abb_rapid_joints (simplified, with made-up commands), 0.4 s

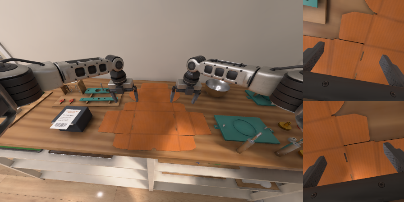R joints 85 28 -94 65 92 -78 38, 564 -168 82, 2 8 -100, -1 -100 -8, 110. L joints 88 23 -99 62 96 -76 37, 569 139 83, 2 -9 -100, -2 -100 9, 107. Torso joints 478. Base. Head 0 42. Camera 124 0 478, 74 0 -67, 0 -100 0
T_ROB_R: MoveAbsJ [85.3,28.0,-94.2,65.5,92.0,-78.5,38.1], v10, fine, tool0;
T_ROB_R: g_MoveTo 110.0;
T_ROB_L: MoveAbsJ [88.0,22.9,-99.2,62.0,96.4,-76.2,37.0], v10, fine, tool0;
T_ROB_L: g_MoveTo 107.0;
Set_torso [478.3];
Set_base [0.0,0.0,0.0];
Set_head [0.1,42.1];

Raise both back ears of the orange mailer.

T_ROB_R: MoveAbsJ [78.1,18.5,-93.6,46.9,91.0,-74.6,29.3], v200, fine, tool0;
T_ROB_L: MoveAbsJ [79.6,11.6,-97.9,39.8,95.8,-73.5,26.2], v300, fine, tool0;
T_ROB_L: g_MoveTo 110.0;
